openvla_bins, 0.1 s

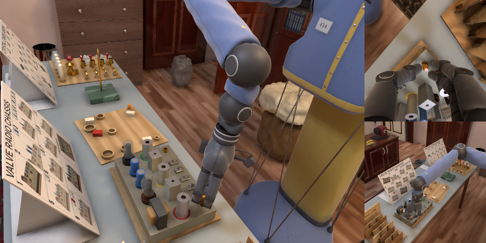R 60 192 742, -21 85 47, -32 40 -86, 13, tips 0 -18 176, 15 17 178, -15 17 178. Base. Camera 651, 8 -83 -55

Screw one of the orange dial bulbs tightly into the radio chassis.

128 127 128 136 96 111 23 128 128 128 128 128 128 128 128 128 128 128 128
